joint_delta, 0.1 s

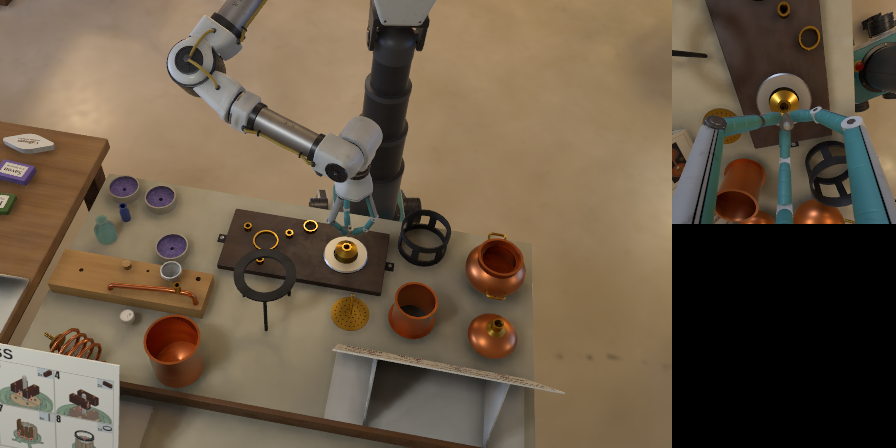R joints 48 43 -75 105 -123 83 114, 393 -124 124, 0 0 -100, -59 81 0, 13, tips 0 -9 199, 12 8 199, -12 8 199. Torso joints 487. Base. Camera 1339 -270 1365, -61 7 -79, 5 100 6

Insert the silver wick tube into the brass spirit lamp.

R483503499479494465482487t500508498i485493495m516493494 B500500500
